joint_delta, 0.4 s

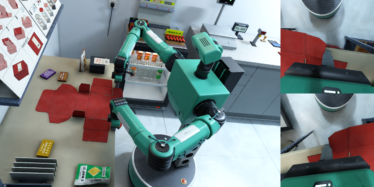R joints 112 68 -122 129 -90 74 -107, 436 -312 20, 0 3 -100, 25 97 3, 0. L joints 95 27 -101 106 -87 78 -115, 528 51 20, -1 -3 -100, 24 97 -3, 0. Torso joints 547. Base. Camera 804 818 1052, -33 -67 -66, -94 28 20

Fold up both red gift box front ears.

R528512532497589430470500 L488513567502561452484500 T499 B500500500
